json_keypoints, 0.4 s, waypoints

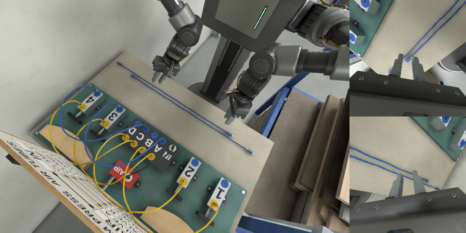R 488 -165 104, 35 -28 -89, 62 -64 44, 24. L 474 200 133, 26 5 -96, -84 -48 -25, 24. Base. Camera 865 160 768, -37 -20 -91, -59 80 7
{"right": {"points": [446.0, -132.2, 211.1, 474.6, -151.3, 94.0, 501.9, -179.3, 113.4]}, "left": {"points": [442.0, 194.4, 248.6, 455.2, 189.8, 127.4, 492.0, 210.5, 138.5]}, "base": [0.0, 0.0, 0.000]}

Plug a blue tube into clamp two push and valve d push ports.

{"right": {"points": [467.7, -160.4, 196.7, 468.4, -198.0, 80.7, 507.6, -212.1, 93.7]}, "left": {"points": [458.8, 280.2, 216.2, 451.0, 308.0, 97.7, 492.7, 318.6, 105.5]}, "base": [0.1, 0.0, 0.000]}
